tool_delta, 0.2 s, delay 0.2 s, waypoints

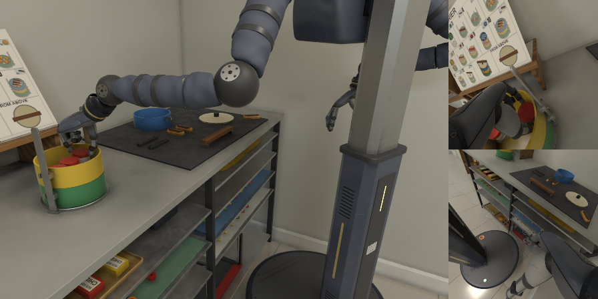R 458 374 1129, 15 92 -36, -97 21 12, 96, tips 15 -12 123, 21 106 124, 4 106 125, -13 107 122, -28 104 102. L -393 341 808, -13 98 12, 99 14 -10, 26, tips 15 -18 125, 15 -74 125, 7 -45 63, -11 -43 56, -22 -42 51. Base. Camera 1253, 0 39 92, 100 0 0

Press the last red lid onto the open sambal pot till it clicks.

R500500500500501500500t500500500i500500500m500500500r500500500l500500500 L500497502495500499485t501488498i501512498m500500500r501501500l501501501 B500500500
